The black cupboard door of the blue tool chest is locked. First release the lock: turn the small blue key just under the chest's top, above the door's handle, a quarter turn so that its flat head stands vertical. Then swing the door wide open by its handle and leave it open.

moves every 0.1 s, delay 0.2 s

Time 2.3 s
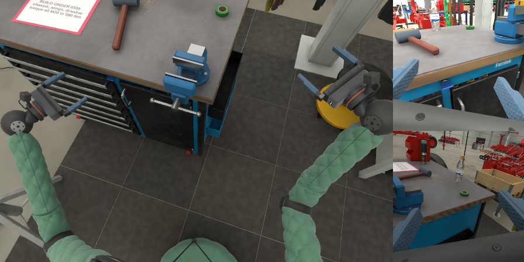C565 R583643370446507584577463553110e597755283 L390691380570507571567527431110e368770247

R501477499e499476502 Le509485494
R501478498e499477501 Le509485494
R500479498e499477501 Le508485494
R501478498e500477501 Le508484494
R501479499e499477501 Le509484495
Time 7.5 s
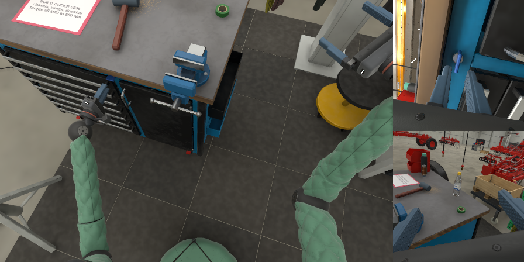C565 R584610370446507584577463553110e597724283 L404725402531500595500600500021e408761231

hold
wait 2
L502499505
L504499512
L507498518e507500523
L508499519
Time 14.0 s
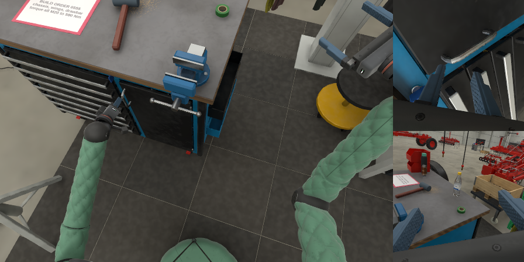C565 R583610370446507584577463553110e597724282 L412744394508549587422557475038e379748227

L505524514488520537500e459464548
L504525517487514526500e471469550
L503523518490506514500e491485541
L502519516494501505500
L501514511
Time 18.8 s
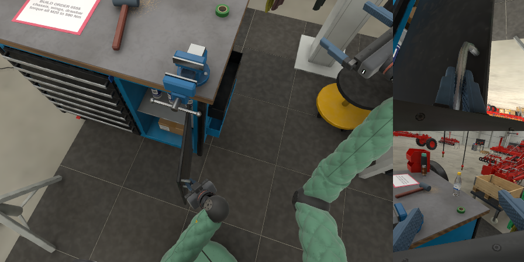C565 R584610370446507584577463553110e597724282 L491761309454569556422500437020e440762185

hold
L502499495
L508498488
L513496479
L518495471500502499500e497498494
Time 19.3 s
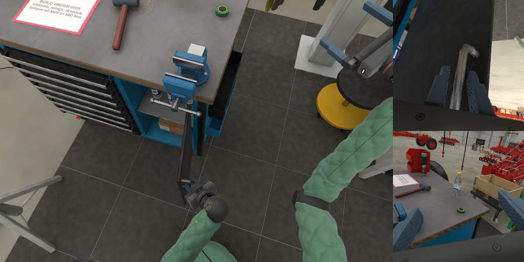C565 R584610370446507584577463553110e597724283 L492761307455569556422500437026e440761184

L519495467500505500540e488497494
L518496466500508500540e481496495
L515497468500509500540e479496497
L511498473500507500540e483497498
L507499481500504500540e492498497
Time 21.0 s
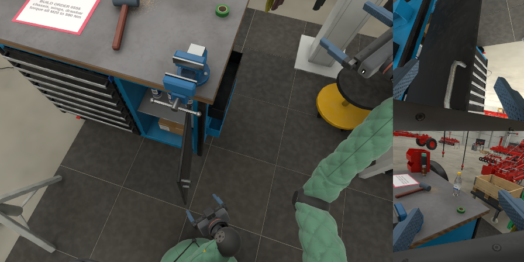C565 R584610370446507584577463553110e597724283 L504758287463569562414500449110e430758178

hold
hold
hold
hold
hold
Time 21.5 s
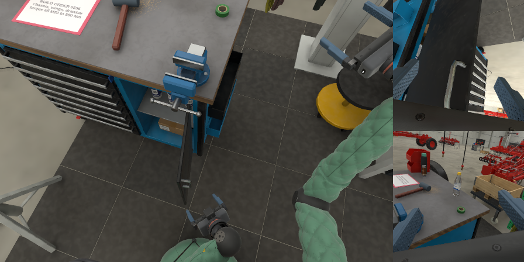C565 R584610370446507584577463553110e597724283 L503758287463569562414500449110e430758178

hold
hold
hold
hold
hold
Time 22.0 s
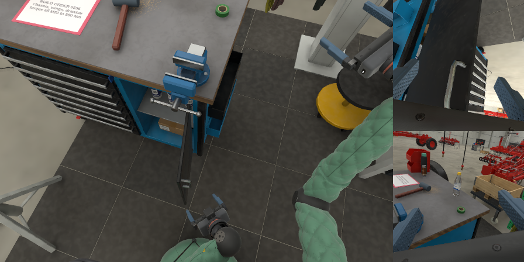C565 R584610370446507584577463553110e597724283 L503758287463569562414500449110e430758178

done
